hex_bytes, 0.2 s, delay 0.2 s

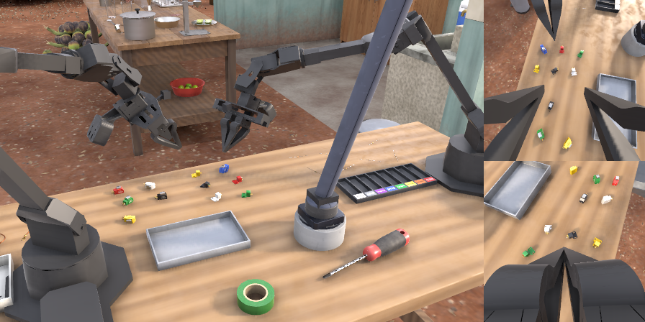R -36 478 940, -37 83 -42, -75 0 66, 0. L -147 410 841, 46 85 27, 49 1 -87, 50. Camera 1365, 0 48 88, 100 0 0

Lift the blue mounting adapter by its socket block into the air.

78F82B7FC8607FF77364D8008008008008008003E1
